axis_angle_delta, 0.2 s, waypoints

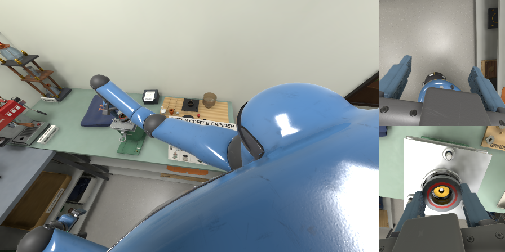R 700 -32 1029, 3 -1 -100, -42 -91 0, 59. L 376 387 888, 29 18 -94, 50 -86 -1, 94. Base. Head -38 55. Camera 88 -44 1597, 45 -35 -82, -62 -79 0

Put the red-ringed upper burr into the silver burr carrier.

right position: 0.0 0.0 -0.4; gripper: 5.3
left position: 0.0 -0.1 0.0; rotation: -0.32 0.74 -0.60 0.7
base: 0.0 0.0 0.0
head: 0.5 0.1
